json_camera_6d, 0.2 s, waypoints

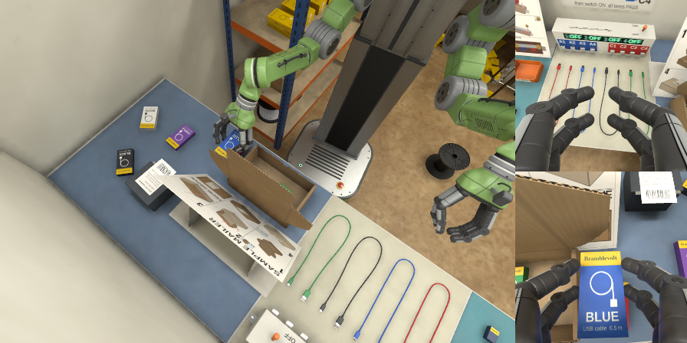R -93 -87 921, -38 71 59, -75 -61 26, 46, tips 18 -31 146, 18 31 146, -18 33 147, -18 -33 147. L 420 127 633, -40 82 41, -83 -51 21, 15, tips 18 16 147, 18 -16 146, -18 -16 147, -18 16 147. Base. Camera 1763, 2 -41 -91
{"right": {"position": [-0.093, -0.087, 0.921], "rotation": [-0.546, 0.344, -0.764, -0.749, -0.609, 0.261], "gripper": 0.046, "thumb": [0.018, -0.031, 0.146], "index": [0.018, 0.031, 0.146], "middle": [-0.018, 0.033, 0.147], "ring": [-0.018, -0.033, 0.147]}, "left": {"position": [0.420, 0.127, 0.633], "rotation": [-0.384, 0.261, -0.886, -0.833, -0.511, 0.211], "gripper": 0.015, "thumb": [0.018, 0.016, 0.147], "index": [0.018, -0.016, 0.146], "middle": [-0.018, -0.016, 0.147], "ring": [-0.018, 0.016, 0.147]}, "base": [0.000, 0.000, 0.000]}

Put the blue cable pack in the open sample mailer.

{"right": {"position": [-0.051, -0.050, 0.913], "rotation": [-0.538, 0.302, -0.787, -0.738, -0.620, 0.267], "gripper": 0.046, "thumb": [0.018, -0.031, 0.146], "index": [0.018, 0.031, 0.146], "middle": [-0.018, 0.024, 0.145], "ring": [-0.018, -0.023, 0.145]}, "left": {"position": [0.420, 0.127, 0.633], "rotation": [-0.384, 0.260, -0.886, -0.833, -0.512, 0.211], "gripper": 0.015, "thumb": [0.018, 0.015, 0.146], "index": [0.018, -0.016, 0.147], "middle": [-0.018, -0.016, 0.147], "ring": [-0.018, 0.016, 0.147]}, "base": [0.000, 0.000, 0.000]}
